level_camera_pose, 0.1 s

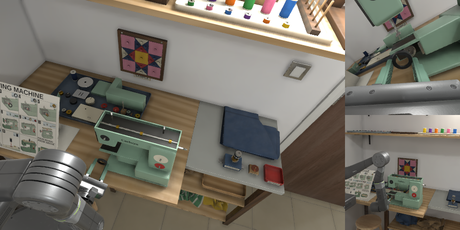R -194 824 392, 18 8 98, 89 41 -20, 39. Base. Camera 892, 9 77 63, 99 -12 0
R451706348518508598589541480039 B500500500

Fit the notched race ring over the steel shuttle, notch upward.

R455710351519507598583552480030
